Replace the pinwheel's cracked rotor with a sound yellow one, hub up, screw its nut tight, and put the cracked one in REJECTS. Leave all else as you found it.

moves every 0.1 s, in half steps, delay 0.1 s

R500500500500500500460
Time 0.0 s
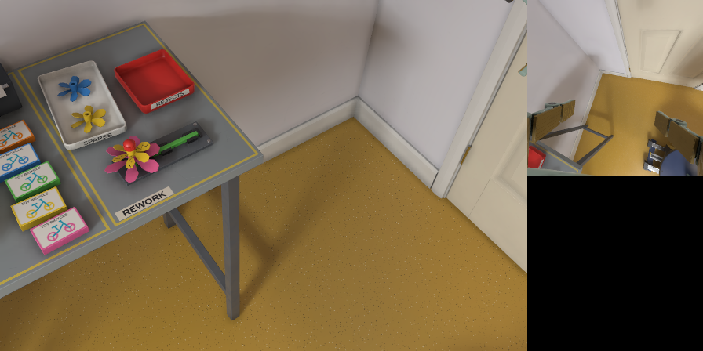C553 R599652444503591541567529431176e597477343

R489502498498508504460
R472506496497520510460
R447512492494532515460
R420516487492540519460
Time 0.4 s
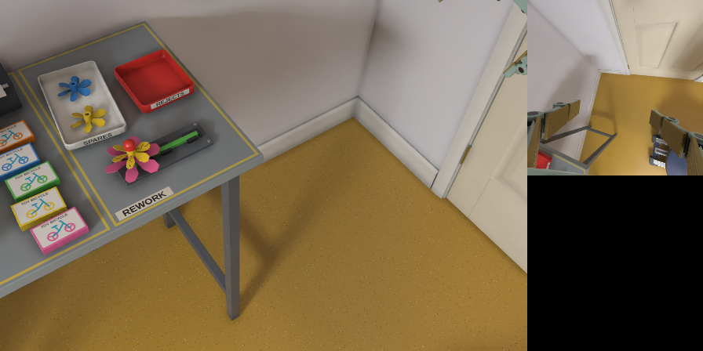C553 R595653443503592540558531425152e595477343

R398520484491544522460
R388522481491544522460
R388524481490544520460
R388526481490544520460
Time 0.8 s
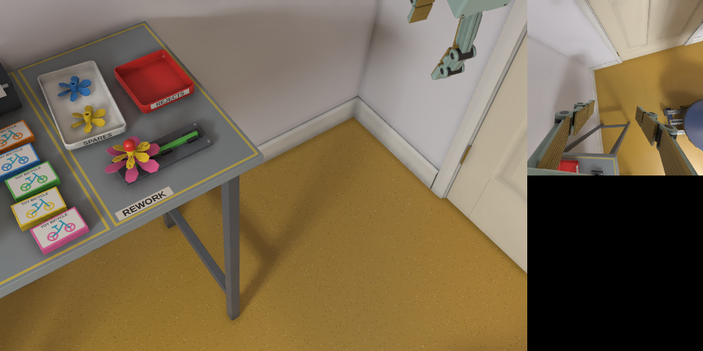C553 R574657440502594533525532409094e586479346

R388526481490544520460
R388524481489544518468
R387524479489544518500
R387524482490546517500
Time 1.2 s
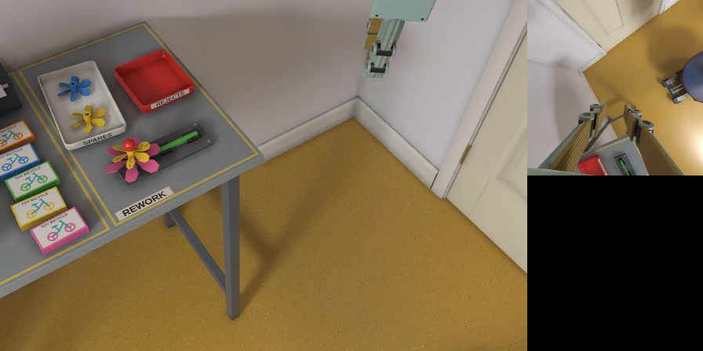C553 R551662436501597526489526404041e573483350

R390522482492546516500
R388524481491548514500
R388524481491548514500
R390524482491548514500
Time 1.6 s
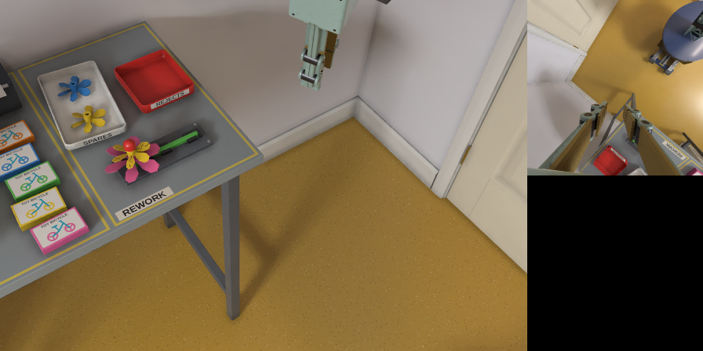C553 R527666433501598520454518413041e559487353

R390522482491548514500
R391522481492550513500
R390522482494550512500
R390524482494550512500
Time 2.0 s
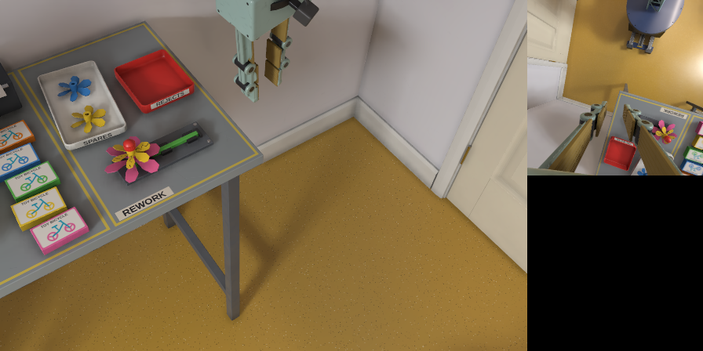C553 R504671429501599515424510436041e545493355

R390524482493552510500
R390522482493552510500
R388522484493552510500
R388522484494554512500
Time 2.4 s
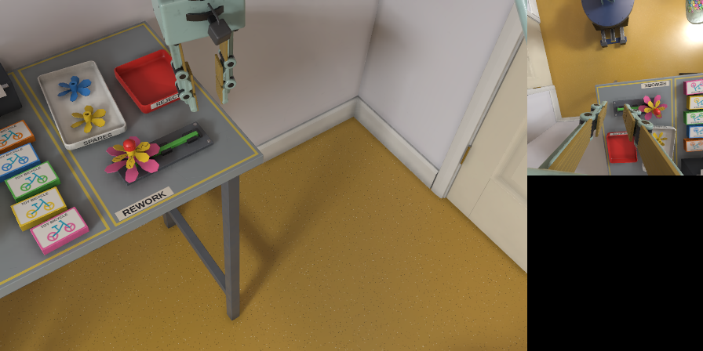C553 R480676425501600510405504469041e531501357

R390524482496554511500
R391522484494554509500
R396528485493556508500
R408540486492556506500
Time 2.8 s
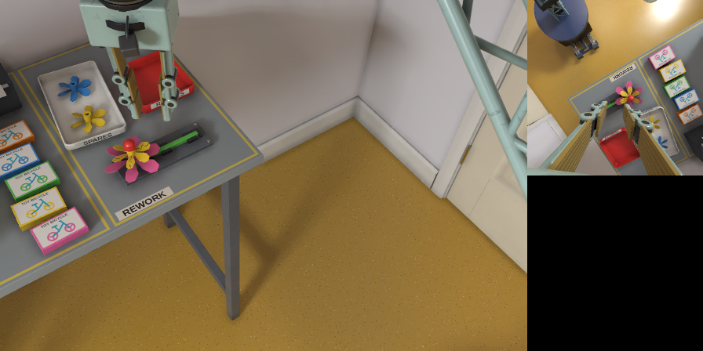C553 R457680421501600506401500510041e517510358

R434546489492550506500
R468544497494542505500
R491530502495526504500
R498514501498510504500
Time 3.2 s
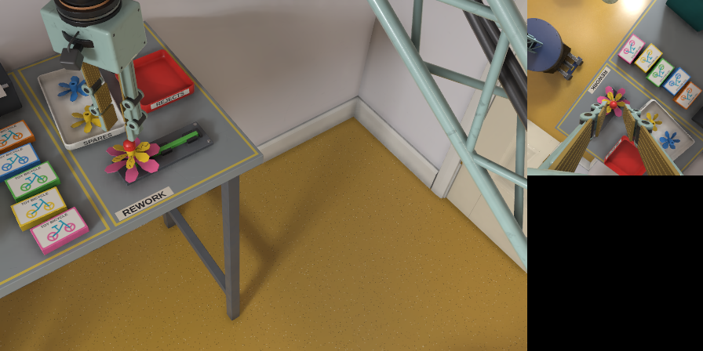C553 R446689419501600501410501544041e506521361

R500502500500502503500
hold
hold
hold
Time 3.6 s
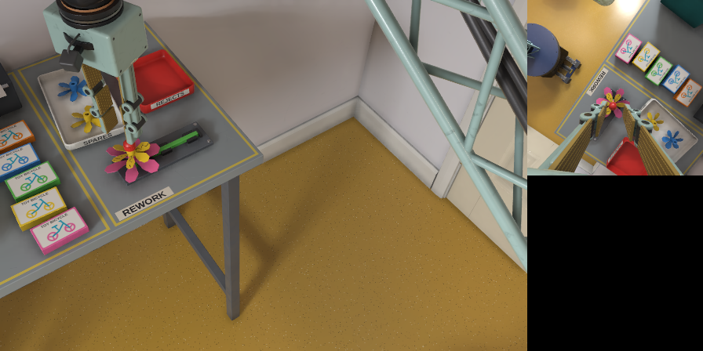C553 R445690419500600500411500546041e506522362

hold
hold
R506512501500500500491
R513524500500502500500
R511534502
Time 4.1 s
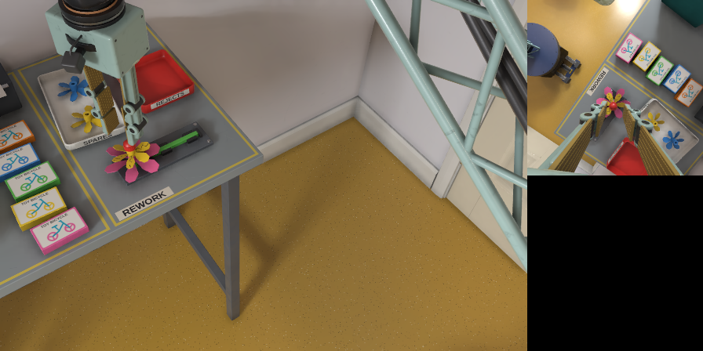C553 R446692419500600500411500546040e506522362

R506534501
R500530500
R500524500
hold
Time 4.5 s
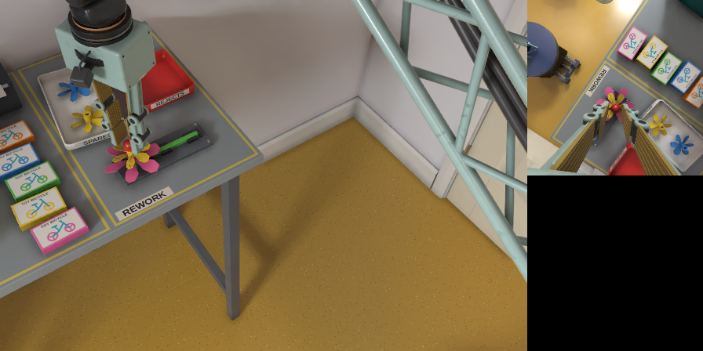C553 R448699419500600500411500546032e504526365

R500504500
hold
R500500500500500500468
hold
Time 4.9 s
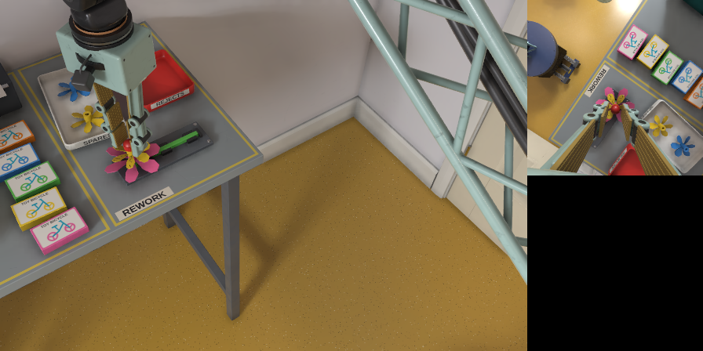C553 R447700419500600500411500546032e504527365

hold
hold
hold
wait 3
R500500500500466500500
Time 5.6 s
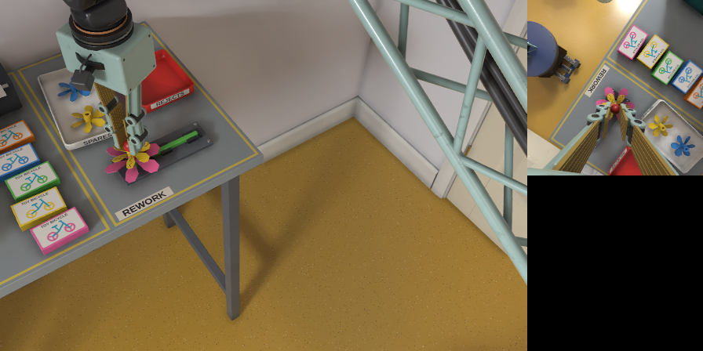C553 R448700419500600500411500546020e504527365

R500500500500432500500
R500500500501418502500
R500500500500420500500
R500500500500420500500
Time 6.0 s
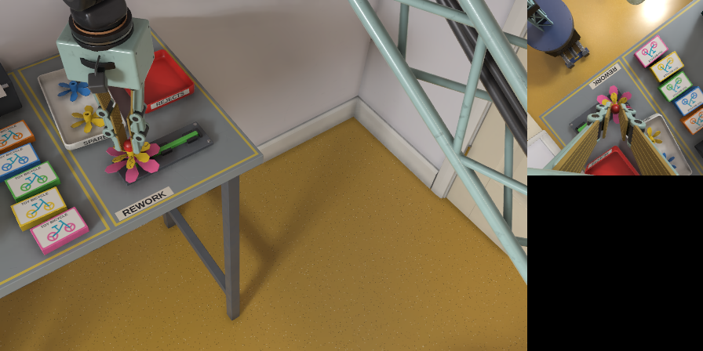C553 R448700419500600500400500508020e504526365

R500500500500420500500
R500500500500420500500
R500500500500420500500
R500500500500420500500
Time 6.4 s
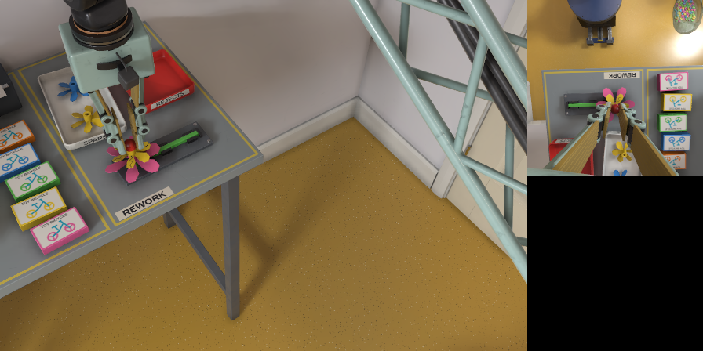C553 R447699419500600500413500450020e504526365

R500500500500420500500
R500500500500420500500
R500500500500420500500
R501500502500420500500
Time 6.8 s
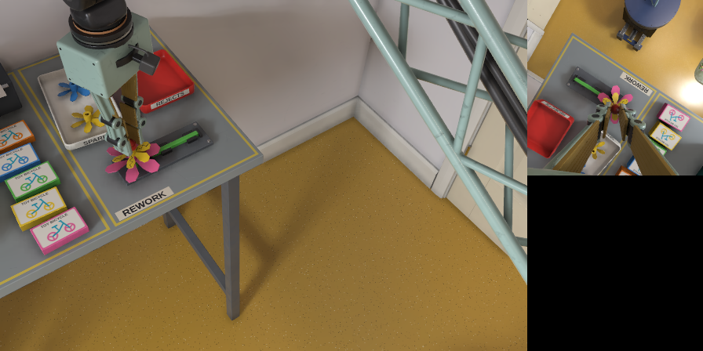C553 R447699419500600500457500410020e504526365

R501500502500420500500
R501500502500420500500
R501500502502420499500
R501500502502420499500
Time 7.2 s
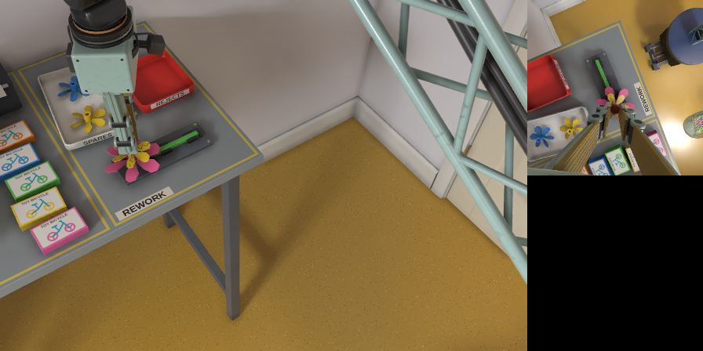C553 R447699419500600500516500401020e504526365

R500502500500420500500
R501500502500420500500
R501500502500420500500
R501500502500420500500
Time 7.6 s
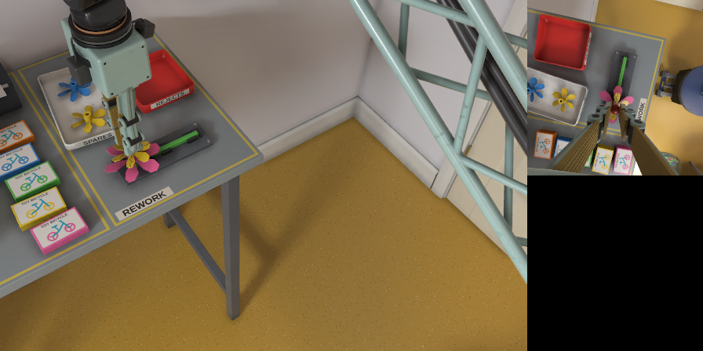C553 R447699419500600500569500428020e504526365

R501500502500420500500
R501500502502420499500
R501500502503420500500
R501500502501420502500
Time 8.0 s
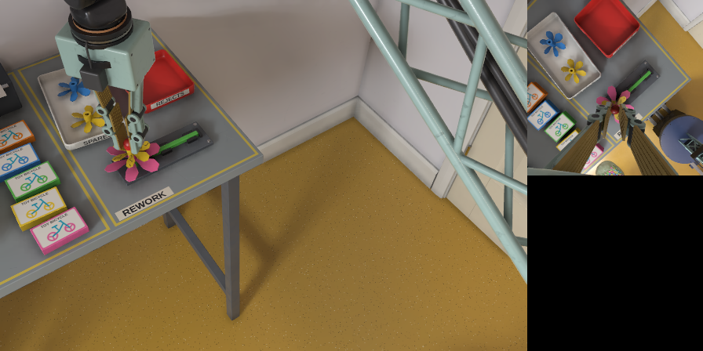C553 R447699419500600500598500480020e504526365

R501500502500426500500
R500500500502454499500
R500502500502484499500
R500500500500498500500
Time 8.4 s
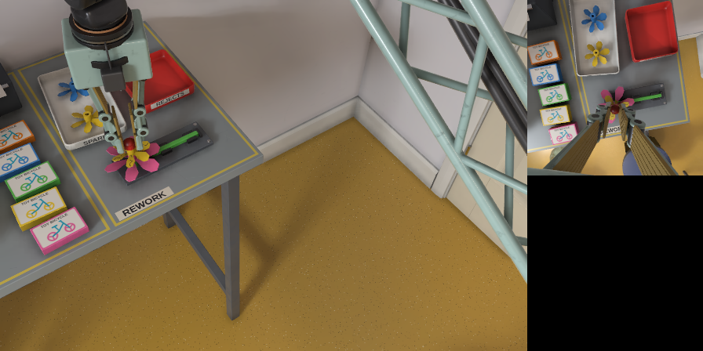C553 R447699419500600500596500529020e504526365

hold
hold
R501500502500504500510
R500500500500512500508
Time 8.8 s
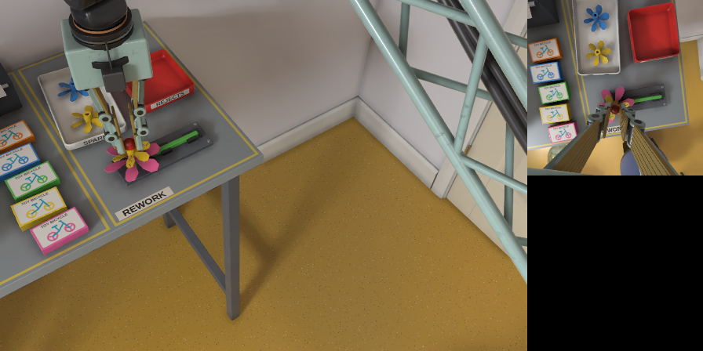C553 R447699419500600500595500530020e504526365

R500500500500538500500
R500500500502566499500
R500500500502580499500
R500500500500582500500
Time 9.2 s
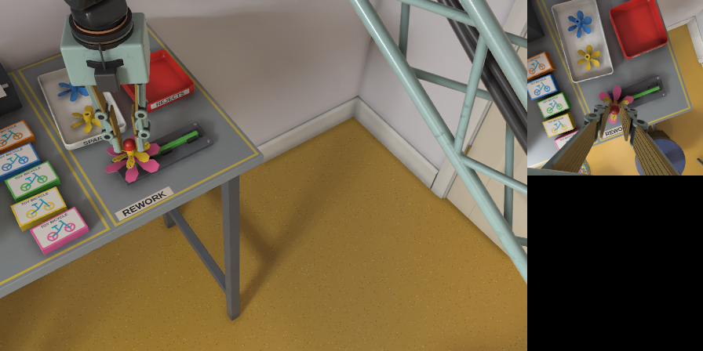C553 R448699419500600500600500503028e504526365

R500500500500582500500
R500500500500582500500
R500500500500582500500
R500500500500582500500
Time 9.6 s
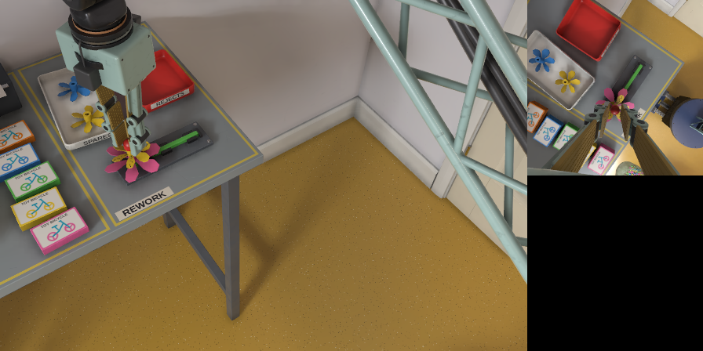C553 R447699419500600500583500445028e504526365

R500500500500582500500
R500500500500580500500
R500500500500582500500
R500500500500582500500
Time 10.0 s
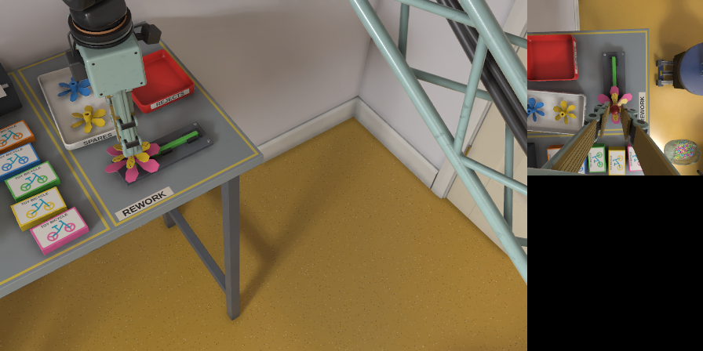C553 R447699419500600500536500407028e504526365

R500500500500580500500
R500500500500582500500
R500500500500582500500
R500500500500582500500
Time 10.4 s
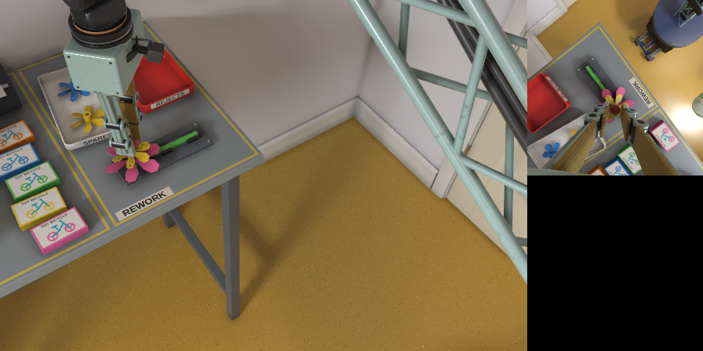C553 R447699419500600500476500403028e504526365

R500500500500580500500
R500500500500580500500
R500500500500582500500
R500500500500582500500
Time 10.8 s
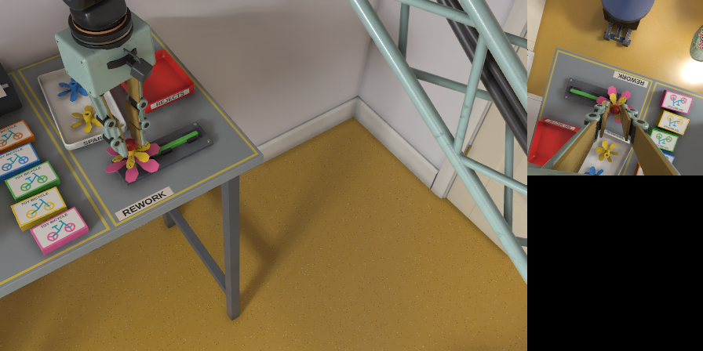C553 R447699419500600500424500435028e504526365

R500500500500582500500
R500500500500580500500
R500500500500582500500
R500500500500582500500
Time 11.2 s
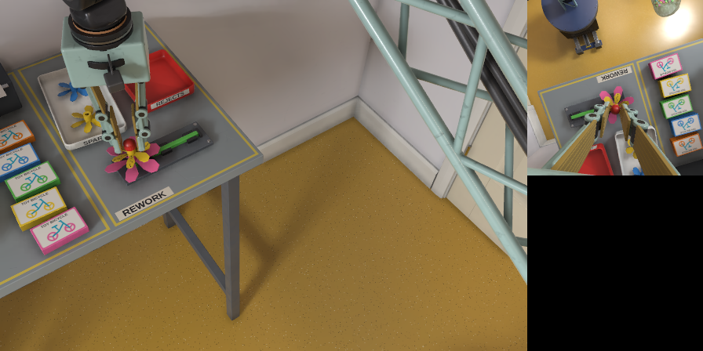C553 R448699419500600500400500490028e504526365

R500500500500582500500
R500500500500580500500
R500500500500580500500
R500500500501582502500
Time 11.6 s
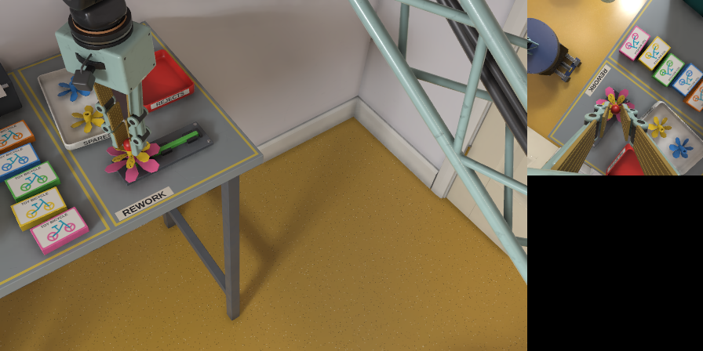C553 R448699419500600500413500550028e504526365

R500500500501582502500
R500500500500582500500
R500500500500582500500
R500500500500582500500
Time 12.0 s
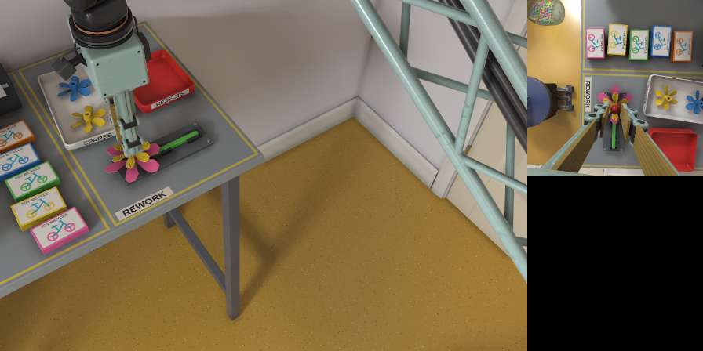C553 R447699419500600500458500591028e504526365

R500500500500580500500
R500500500500580500500
R500500500500578500500
R500500500500556500500
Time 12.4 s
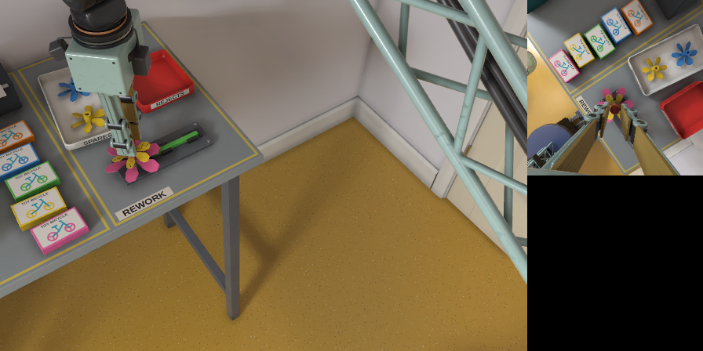C553 R447699419500600500518500598028e504526365

R500500500500530500487
R500500500500512500500
R500500500500502500500
R500500500500472500500
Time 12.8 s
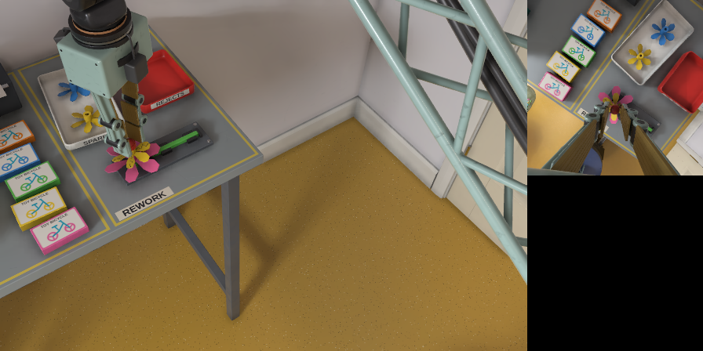C553 R447699419500600500545500589027e504526365

R500500500500438500500
R500500500500422500500
R500500500500420500492
R500500500500420500500
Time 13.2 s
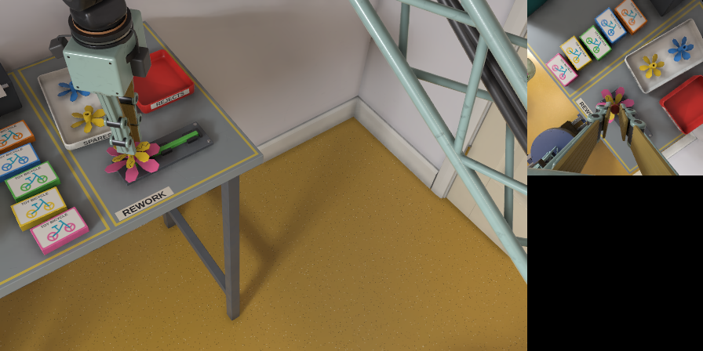C553 R447699419500600500510500600020e504526365

R500500500500420500500
R500500500500420500500
R500500500500420500500
R500500500500420500500
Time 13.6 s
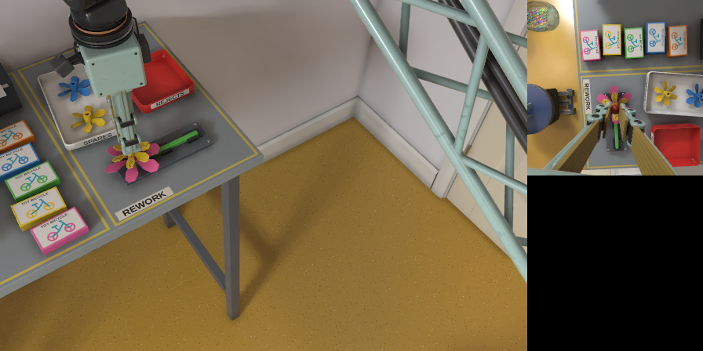C553 R447699419500600500452500588020e504526365

R500500500500420500500
R500500500500420500500
R500500500500420500500
R500500500502420499500
